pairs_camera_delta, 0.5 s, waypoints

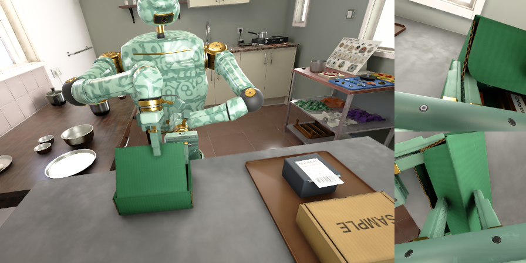R -120 52 605, 9 95 28, 4 28 -96, 39. L -42 90 637, 13 60 -79, -99 9 -9, 2. Base. Camera 509, -7 -86 -50

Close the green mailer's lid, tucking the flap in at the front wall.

R: position x=+1 y=+8 z=-2 rotation rx=-13.0 ry=+1.4 rz=-0.2 grip=-15 | L: position x=+0 y=+0 z=-1 rotation rx=+0.5 ry=-0.2 rz=+0.1 grip=+1 | base forward=+0 left=+0 turn_left=+0.0
